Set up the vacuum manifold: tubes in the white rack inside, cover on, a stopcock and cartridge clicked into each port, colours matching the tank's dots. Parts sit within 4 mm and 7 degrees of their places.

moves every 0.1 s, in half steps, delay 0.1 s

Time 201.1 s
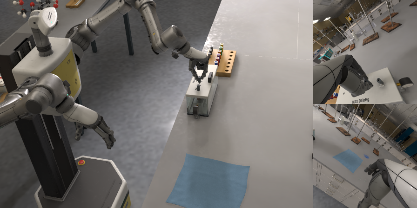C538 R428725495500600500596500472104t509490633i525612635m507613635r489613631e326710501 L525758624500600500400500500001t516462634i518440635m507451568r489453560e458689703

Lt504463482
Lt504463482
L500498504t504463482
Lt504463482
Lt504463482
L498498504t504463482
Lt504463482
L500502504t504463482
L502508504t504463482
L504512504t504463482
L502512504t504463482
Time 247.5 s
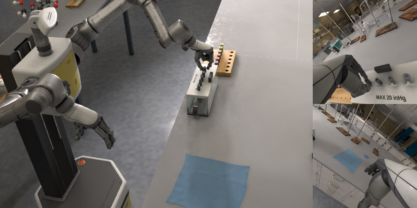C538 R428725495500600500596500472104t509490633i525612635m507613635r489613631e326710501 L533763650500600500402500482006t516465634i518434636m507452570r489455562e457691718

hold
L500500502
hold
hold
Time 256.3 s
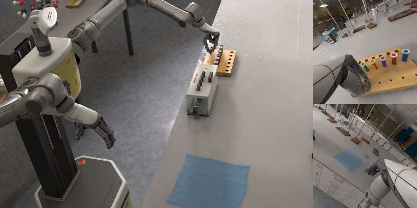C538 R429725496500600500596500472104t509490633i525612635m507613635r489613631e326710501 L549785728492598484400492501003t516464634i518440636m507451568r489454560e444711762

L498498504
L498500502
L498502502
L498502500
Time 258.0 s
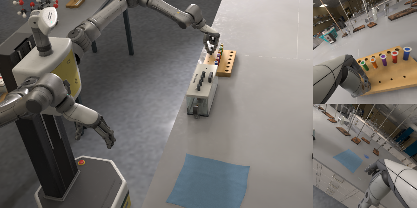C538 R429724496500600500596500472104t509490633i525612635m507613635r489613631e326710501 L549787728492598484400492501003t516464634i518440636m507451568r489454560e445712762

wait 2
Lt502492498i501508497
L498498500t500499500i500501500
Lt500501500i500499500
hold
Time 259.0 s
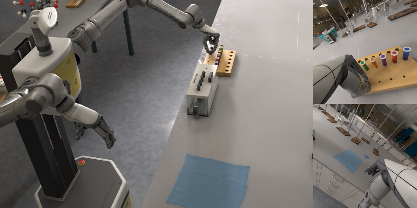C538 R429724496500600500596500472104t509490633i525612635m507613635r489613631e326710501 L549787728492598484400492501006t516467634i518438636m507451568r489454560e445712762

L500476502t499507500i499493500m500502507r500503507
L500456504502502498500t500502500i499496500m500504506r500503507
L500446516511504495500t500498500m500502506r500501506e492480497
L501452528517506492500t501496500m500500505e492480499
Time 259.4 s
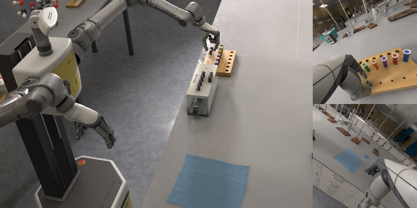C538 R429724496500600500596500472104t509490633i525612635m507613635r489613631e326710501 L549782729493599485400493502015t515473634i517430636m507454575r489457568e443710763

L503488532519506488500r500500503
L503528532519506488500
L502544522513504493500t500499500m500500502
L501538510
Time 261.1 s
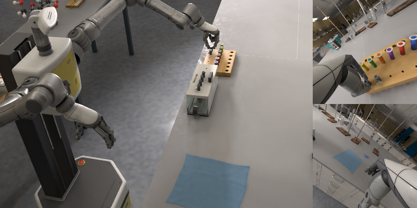C538 R429724496500600500596500472104t509490633i525612635m507613635r489613631e326710501 L550786737500600500400500506003t516464634i517437636m507453580r489457571e443711764

Lt501490497i502512495m500500497r500500497
Lt501484494i503516493m500500496
Lt501484495r500500497
Lt502484495i503516494m500500497r500500497
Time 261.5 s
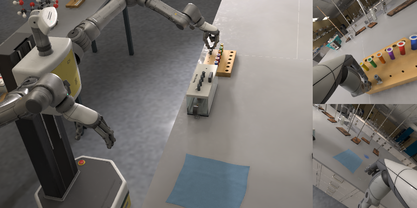C538 R429724496500600500596500472104t509490633i525612635m507613635r489613631e326710501 L550786737500600500400500506001t516463634i518439635m507453577r489457569e443711764

Lt501484495m500500497r500500497
L496488500t502475490i504525489m500500497r500499497
L496470500t504464483i507536480m500500497r500499497
L495444491t504463482i507537479m500500497r500499497
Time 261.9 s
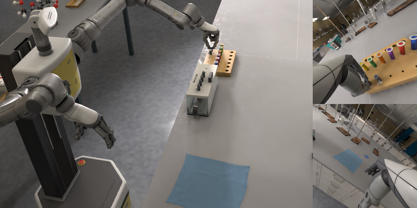C538 R429724496500600500596500472104t509490633i525612635m507613635r489613631e326710501 L550785737500600500400500506000t516463634i518439636m507453574r489456565e442711765

L494418479t504464482m500500497r500499497e495470489
L490406463t504463482m500500497e496462483
L486406444502498500500t504464482m500500497r500499498
L483414428t504464482m500499498r500499499
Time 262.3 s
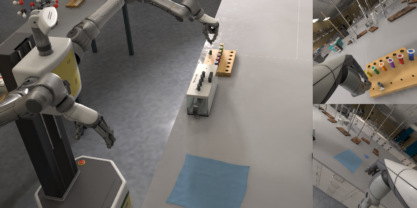C538 R428724496500600500596500472104t509490633i525612635m507613635r489613631e326710501 L549768731500600500400500505000t517462634i518440635m507453570r489455562e440704763

L483422416t504464482m500499498r500498499
L481434408t504464483
L480442403500498500500t504464483m500499499e515466457
L478452401t504464483e517464452
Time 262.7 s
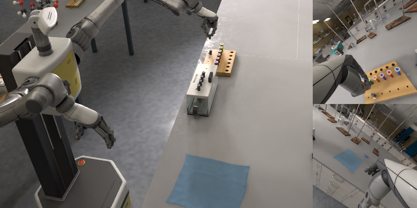C538 R429724496500600500596500472104t509490633i525612635m507613635r489613631e326710501 L545753713500600500400500504000t517462634i517439635m507452568r489453560e441697757

L477458397t504464482e520468448
L477466395500498502500t504464482e522472444
L477474393t504464482e524474440
L477482391498498500500t504464483e525476436
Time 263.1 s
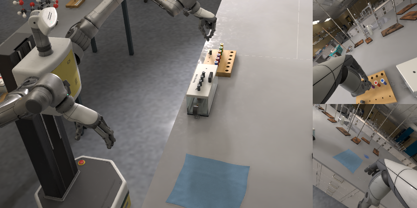C538 R428724496500600500596500472104t509490633i525612635m507613635r489613631e326710501 L541745690500600501400500503000t517462634i517439635m507451568r489453560e445690746

L475492391498498500500t504464483e525480432
L475502391t504464483e525486430
L477512393500498500500t504464482e528492426
L478532403t504464482e529500431
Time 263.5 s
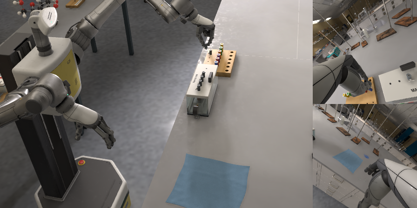C538 R428724495500600500596500472104t509490633i525612635m507613635r489613631e326710501 L536744666500600500400500501000t517462634i517439635m507451568r489453560e450687732

L482552418t504464482e528510441
L488560444t504464483e525516456
L493554475t504464483
L495536493t504464482
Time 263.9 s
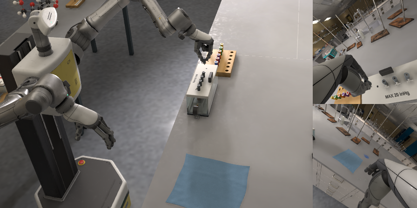C538 R429725495500600500596500472104t509490633i525612635m507613635r489613631e326710501 L533755650500600501400500501000t517462634i517439635m507451568r489453560e455689723

L496514502t504464482
L498502504t504464482
Lt504464482
Lt504464482
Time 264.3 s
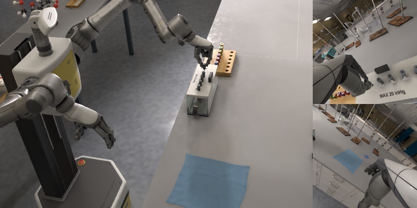C538 R428724496500600500596500472104t509490633i525612635m507613635r489613631e326710501 L533758650500600500400500501000t517462634i517439635m507451568r489453560e455690723

Lt504464482
Lt504464482
Lt504464482
Lt504464482
Lt504464482
Lt504464482
L500498504t504464482
Lt504464482
Lt504464482i508537478
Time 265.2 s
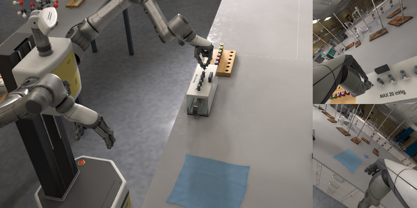C538 R428724495500600500596500472104t509490633i525612635m507613635r489613631e326710501 L533758650500600500400500501000t517462634i517439635m507451568r489453560e455690723

L498500504t504464482
Lt504464482
Lt504464483
L500504502t503464483
L504510502t503464482
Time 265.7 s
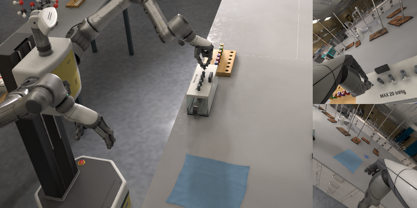C538 R428724495500600500596500472104t509490633i525612635m507613635r489613631e326710501 L533759650500600500400500501000t517462634i517439635m507451568r489453560e455690723

L502512502t503464482
L500512502t503464482
L498510502t503464482
L498508504t503464482
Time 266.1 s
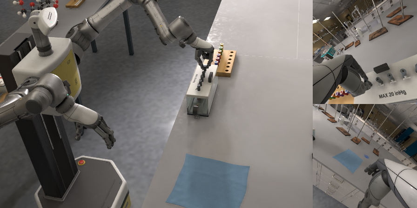C538 R429725495500600500596500472104t509490633i525612635m507613635r489613631e326710501 L534762650500600500400500501000t517462634i517439635m507451568r489453560e456691723

L498510504t503464482
L498512504t503464483
Lt503464483
L498510504t503464483
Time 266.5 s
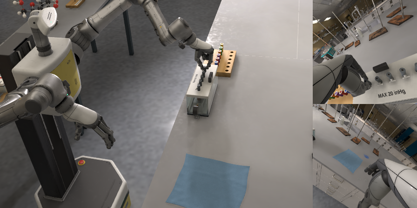C538 R428724495500600500596500472104t509490633i525612635m507613635r489613631e326710501 L534762650500600500400500501000t517462634i517439635m507451568r489453560e456692723

Lt503464483
Lt503464483
Lt503464483
Lt503464482
Lt503464482
L500514504t503464482
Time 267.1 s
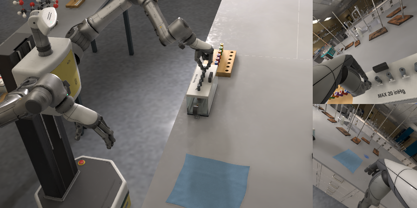C538 R428725495500600500596500472104t509490633i525612635m507613635r489613631e326710501 L534762650500600500400500501000t517462633i517439635m507451568r489453560e456692723

L498520504t503465483
L498524504t503465483
L500526504t503465483
Lt503464483
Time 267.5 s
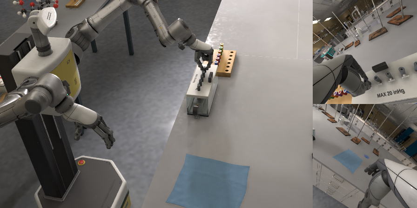C538 R428724495500600500596500472104t509490633i525612635m507613635r489613631e326710501 L533765650501600500400501501000t517462633i517439635m507451568r489453560e457693723

Lt503464483
L498508504t505464482i508537479
L498502504t505464482
Lt505464482
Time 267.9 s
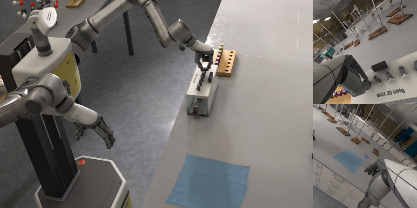C538 R428725495500600500596500472104t509490633i525612635m507613635r489613631e326710501 L534765650500600500400500501000t517462633i517439635m507451568r489453560e457693723

L498502504t504464483
Lt504464483
Lt504464483
Lt504464482
Lt504464482
Lt503472488i506529485
L498500504t501490497i502511496
Lt500501500i500499500
hold
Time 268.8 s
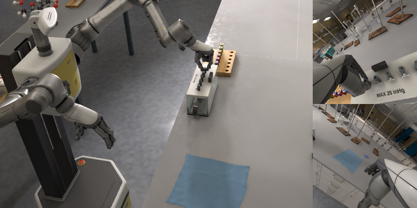C538 R428724495500600500596500472104t509490633i525612635m507613635r489613631e326710501 L534765650500600500400500501002t516463634i517438636m507451568r489453560e457693723

Lt500501500
Li500500499
Lt500503500i500498500
Lt499507500i499493500m500501503r500501503
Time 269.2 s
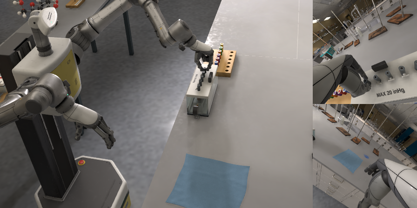C538 R428724495500600500596500472104t509490633i525612635m507613635r489613631e326710501 L533765650500600500400500501004t516464634i517437635m507451568r489453560e457693723

Lt499508500i499492499m500501504r500503506
Li499495500m500501508r500503507
Lt500501500m500501504r500502507
Lt500498500
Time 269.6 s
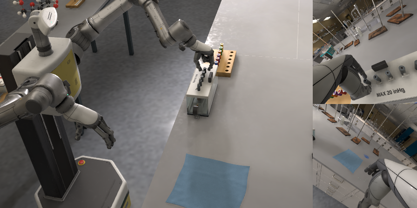C538 R429724496500600500596500472104t509490633i525612635m507613635r489613631e326710501 L533765650500600500400500501015t515472634i516429635m507453574r489456567e457693723

Li500501500m499500502r500500503
hold
Lr500500501
Lm500500502
L500496504m500500502
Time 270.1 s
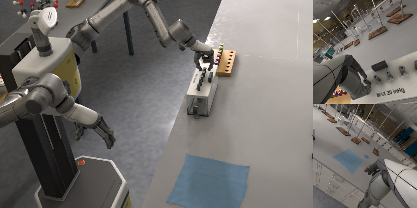C538 R428724495500600500596500472104t509490633i525612635m507613635r489613631e326710501 L533765650500600500400500501012t515469634i516429636m506453576r489456571e457693723

L500480504m500500502
L499458508m500500502e490482497
L501438528m500500503e483476510
L505428551e477480528
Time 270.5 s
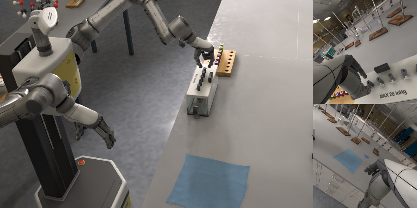C538 R429725495500600500596500472104t509490633i525612635m507613635r489613631e326710501 L534757652500600500400500501012t515469634i516429636m507453579r489456571e455690724

L510438577e477490544
L516456594500502500500e478498554
L519474607e480506560
L519488611500502500500e480514560
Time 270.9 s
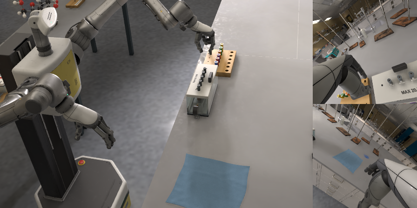C538 R429724496500600500596500472104t509490633i525612635m507613635r489613631e326710501 L537747671500600500400500502012t515469634i516429636m507453580r489456571e449688737

L517500608e480520558
L517508608500502500500e482522554
L517518606e485524551
L517528606500502500500e485528547
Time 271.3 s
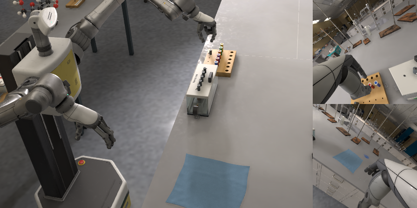C538 R428724496500600500596500472104t509490633i525612635m507613635r489613631e326710501 L541749693500600500400500503012t515469634i516429636m507453580r489456571e444693749

L517536604e487530543
L516544598500502500500e490532539
L515554592e492532533
L513564586e495532528
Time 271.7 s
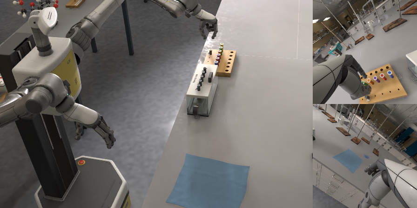C538 R429724496500600500596500472104t509490633i525612635m507613635r489613631e326710501 L545757712500600500400500505012t515469634i516429636m507453580r489456571e442697757

L510576573e500534522
L508586559500502498500e507534515
L506588543
L501580524
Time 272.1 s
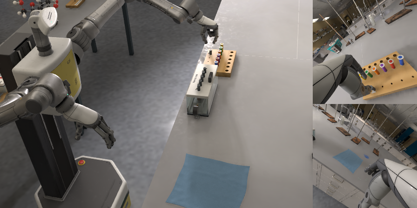C538 R429724496500600500596500472104t509490633i525612635m507613635r489613631e326710501 L547776727500600500400500506012t515469634i516429636m507453580r489456571e441706763

L499560510
L498540504
L498518500
hold
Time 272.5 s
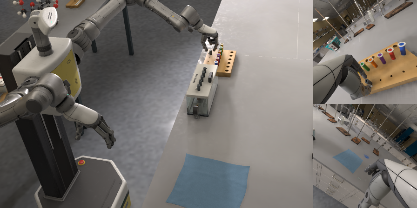C538 R429724496500600500596500472104t509490633i525612635m507613635r489613631e326710501 L548786728500600500400500506012t515469634i516429636m507453580r489456571e443710763

hold
L498498502
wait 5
L496498500
hold
L498498500
hold
hold
L498500500i500503500
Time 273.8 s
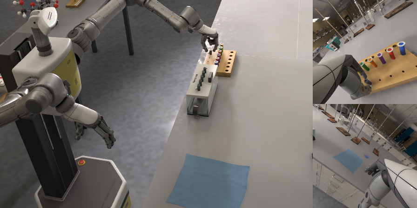C538 R429724496500600500596500472104t509490633i525612635m507613635r489613631e326710501 L548786728500600500400500506012t515469634i516429636m507453580r489456571e443710763

L500502500t500497501i500506500
hold
Lt501496501i501506500
Lt501495500i501506500
